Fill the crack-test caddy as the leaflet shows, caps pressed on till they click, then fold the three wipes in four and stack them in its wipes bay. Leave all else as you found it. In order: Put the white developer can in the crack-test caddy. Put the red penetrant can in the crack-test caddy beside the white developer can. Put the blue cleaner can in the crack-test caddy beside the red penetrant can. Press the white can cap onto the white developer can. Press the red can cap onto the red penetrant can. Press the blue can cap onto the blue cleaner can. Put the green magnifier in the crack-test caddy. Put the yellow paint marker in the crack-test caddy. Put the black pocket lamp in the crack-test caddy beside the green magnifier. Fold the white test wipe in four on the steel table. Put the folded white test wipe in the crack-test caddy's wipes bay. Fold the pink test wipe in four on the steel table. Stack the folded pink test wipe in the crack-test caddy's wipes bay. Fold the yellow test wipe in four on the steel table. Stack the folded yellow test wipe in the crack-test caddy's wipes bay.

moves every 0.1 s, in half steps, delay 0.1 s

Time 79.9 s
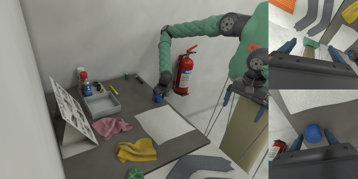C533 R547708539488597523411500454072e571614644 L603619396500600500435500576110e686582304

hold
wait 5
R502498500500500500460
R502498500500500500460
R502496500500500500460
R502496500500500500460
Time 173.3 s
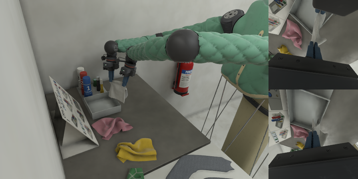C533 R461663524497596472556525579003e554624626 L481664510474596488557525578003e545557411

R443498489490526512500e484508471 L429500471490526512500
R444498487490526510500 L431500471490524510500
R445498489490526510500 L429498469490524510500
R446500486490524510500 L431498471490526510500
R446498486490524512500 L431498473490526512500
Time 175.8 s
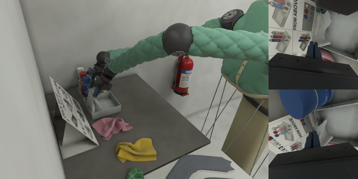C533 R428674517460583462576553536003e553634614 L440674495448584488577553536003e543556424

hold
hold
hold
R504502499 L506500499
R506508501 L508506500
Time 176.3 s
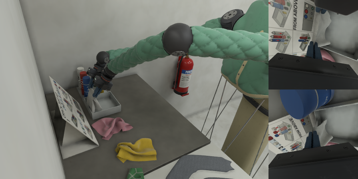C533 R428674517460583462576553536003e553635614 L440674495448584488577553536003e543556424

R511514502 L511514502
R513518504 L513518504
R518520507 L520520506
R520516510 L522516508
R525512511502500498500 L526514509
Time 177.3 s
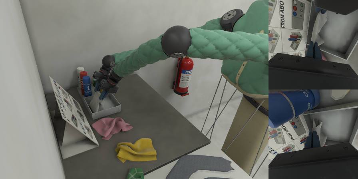C533 R438683522461584463577552537003e560638622 L450683500449585488577552536003e543559426

R522508510 L524506508
R518504507 L517504505
R511500504 L511500502
hold
hold
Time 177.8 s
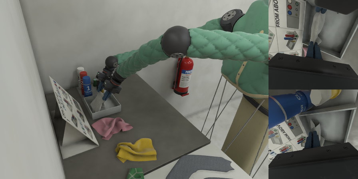C533 R442685524461584463577552537003e562639624 L454685502449585488577552536003e543559427

R502496498
hold
hold
hold
hold
R500486498 L502488498500498500500
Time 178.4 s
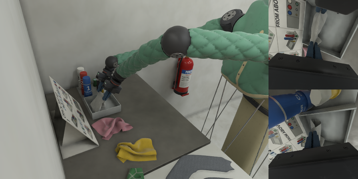C533 R442685524461584463577552537003e562639624 L454685502449585488577552536003e543559427

R497474495 L499476496
R493460493502498500500 L497462495500498500500
R492452491502496500500 L495452493500496500500
R490446492500496500500 L492446491
R490448492 L492446491500496500500
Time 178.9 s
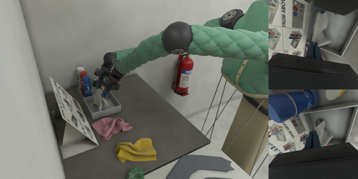C533 R439676523462585462576551539003e559635623 L452676501449585487577552539003e543553425

R486448491500496500500 L492450491
R484450489 L488450490500496500500
R476458484500496500500 L479458486500494500500
R467470480500494500500 L472468483500494500500
R460480475500494500500 L465480478500494500500
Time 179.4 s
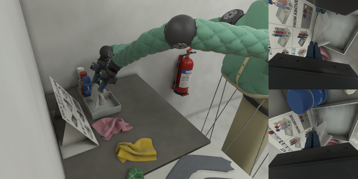C533 R433665519464585461575551542003e553631618 L446665498450585485575551542003e544549424

R458488474500494500500 L462490475500494500500
R456494474 L460496475500494500500
R456492474500496502500 L460494475
R458494474500494502500 L463494477500496502500
R458492476500494502500 L465494476498494502500e492540534
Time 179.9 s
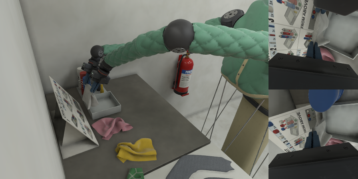C533 R421664513466585459573551545003e545629606 L435664492451585483573551545003e543553424

R467494478 L476498484e494518554
R477494486500498500500 L484494491500498500500e499494567
R491494494 L493490493500498502500e500498553
hold
R504496497
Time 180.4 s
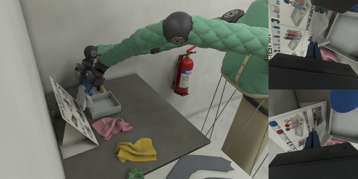C533 R415664510467585458572551547003e542627600 L431664490451585481572552547003e544547433

hold
hold
hold
hold
L504496499
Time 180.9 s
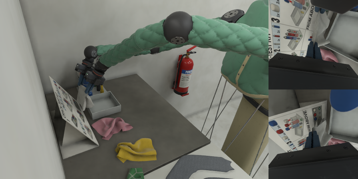C533 R415664509467585458572551547003e542627600 L430664489451585481572552547003e544548433

hold
hold
hold
hold
hold
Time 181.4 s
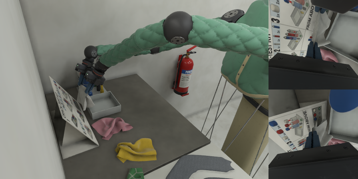C533 R415664510467585458572551547003e542627600 L430664489451585481572552547003e544548433

hold
hold
hold
hold
hold
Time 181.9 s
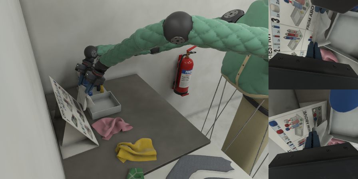C533 R415664510467585458572551547003e542627600 L430664489451585481572552547003e544548433

hold
R504504499 L504502499
R504512499 L506512499e490560502
R504522501500502502500 L506522499500502500500e489578488
R506528501 L505530497e491582487
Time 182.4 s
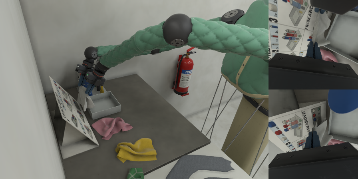C533 R415667510467584458572552547003e542629600 L431667490451585481572552547003e543552431

R511534502502502500500 L510534498500502500500e491588487
R513528506500504500500 L513530504500502500500e494584489
R523522512498506502500 L520526506498506502500e498568490
R534518518499508504500e513516516 L529520513499508504500e498548500
R539514521499508504500 L534514516499508504500
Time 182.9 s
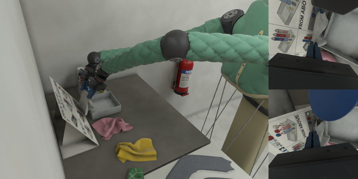C533 R420676512464584459573552543003e547633605 L434676491449585483573553543003e543562425

R538508519499508504500 L536510515499508504500
R538514519496508503500 L535512513496508503500
R536512517496508503500 L533514512496508503500
R536516517498506502500 L531514514498506502500
R533516514498504502500 L531516512498504502500
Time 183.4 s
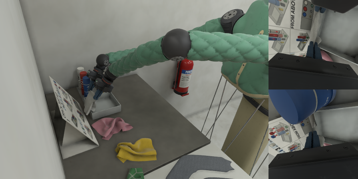C533 R429679517459582460574555537003e554637615 L442680495446583485574556537003e543561425

R532516516500504502500 L531516514
R531514514500502502500 L531516512500502502500
R531516514 L531516512500502502500
R529518515 L531516510
R529518513500502502500 L531518512
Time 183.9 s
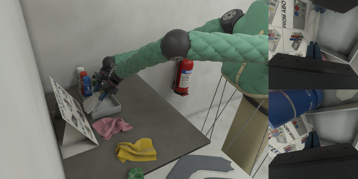C533 R437685522457581461574557536003e561639622 L450685500444582486574557536003e542562426

R527516511 L527518511498502500500
R524514509 L522514510
R518508509498500500500 L520508506
R511502504 L513502502
hold
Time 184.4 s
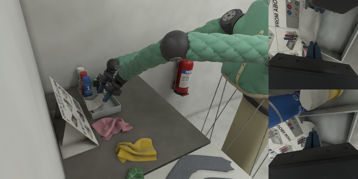C533 R442688524456581460574558535003e565641626 L454689502444581486574557534003e542564428

hold
R502496498
hold
hold
hold
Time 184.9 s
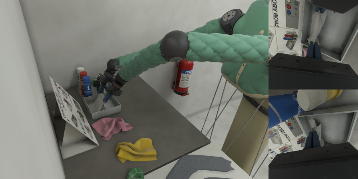C533 R442689524456581460574557535003e565641625 L454689502444582486574557534003e542564428

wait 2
R504496499
R506500501502500500500 L506500501
R511504504502500498500 L513504504502500498500
R518508507503500495500 L520510506503500495500
R522510510503500495500 L522512508503500495500
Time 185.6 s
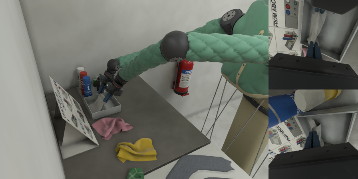C533 R443690525457581461575556535003e566641626 L455690503445582486575556535003e542564427

R524512509503500495500 L524512508503500495500
R523514512503502493500 L524512509503500495500
R522512510505502493500 L522514510503500493500
R522514510505500493500 L524516509503500493500
R520514508503500495500 L522516506505500493500
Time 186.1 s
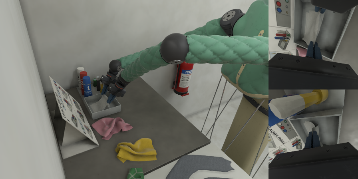C533 R449694528462585464578551537003e568641629 L461694506449585489578551536003e542567427

R520516506505500493500 L522516506505500493500
R517516505506500491500 L517516505504498491500
R515516505506500489500 L515516505506500489500
R513518506506500489500 L513518504506500489500
R513518506506500491500 L513518504506500491500
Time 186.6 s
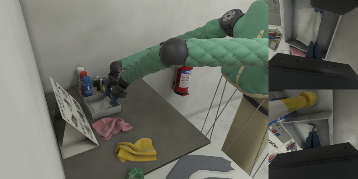C533 R453699530469589467582543539003e567641628 L465699508456590493582543538003e542572426

R513518504506500491500 L515518503506500491500
R511516504506500491500 L515516503506500489500
R511512502504500491500 L511514502504500491500
R509508502503500493500 L509510502503500493500
R507504503 L506504501
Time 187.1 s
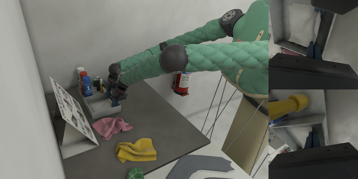C533 R455704531477593471585534540003e566641626 L467705509464593497585534540003e542577425

hold
R502496500502500500500
hold
R502496498
hold
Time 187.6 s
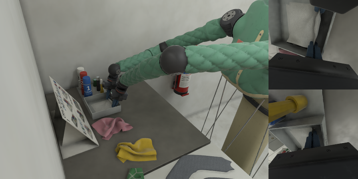C533 R455705531478593472585532541003e566641626 L468705509465594497585533541003e542577425

hold
hold
R502496498500500500510 L502496498500500500510
R500496498 L499496496
hold
R502496498 L502496498
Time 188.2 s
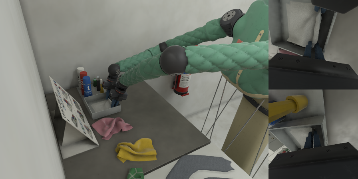C533 R455705531478593472585532541013e566641626 L467705509465594497585533541013e542577424

hold
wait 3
R504490499 L504490499
R506482501 L506482501
R509474502 L509474502
R511468504 L511468502
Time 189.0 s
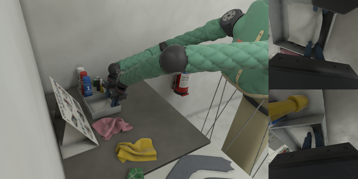C533 R455702531478593472585532541013e566640627 L468703509465594497585533540013e542575424

R511466504 L511466502
R511462502 L513464502
R513456504 L513458502
R515444505 L514446499
R522432506 L518434497
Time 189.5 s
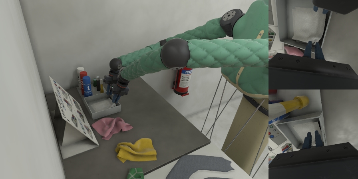C533 R458692533478593472585532541013e567637631 L470693510465594497585533541013e543567421

R527426501 L520424490500498500503
R535432491502506498500 L522432475502494498500
R540448478503514493505 L520448455503488493500e507478464
R543468461506524489500e477500476 L517466429506480489500e509492451
R543484451509530486505e472508461 L514484416507476486506
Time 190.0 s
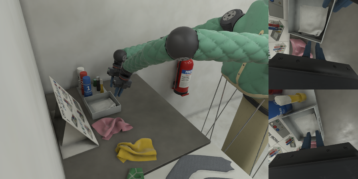C533 R467678529479595476590528533018e566633634 L475678501470595496583528549016e545555410

R544492446509530486500 L512494408507472484500
R550494443509532484504 L514496406505472485503
R552494443509532484500 L516496407505472485500
R550494445509532486503 L516494407505472485504
R550496445509532486500 L514494407507472484500
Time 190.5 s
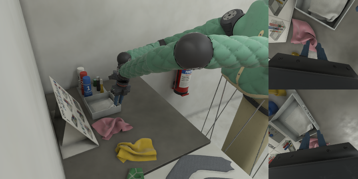C533 R479677515487599489599514507029e560637623 L478677477484599496571514569029e550556391

R552496441509532484504 L514496406507472484503e519522441
R552496441509532484500 L516496405507470484500e520520445
R548494444509532486500 L515496409505472485500
R542496453508526488500 L512496424504478487500
R530494466504518491500 L510496445504484491500
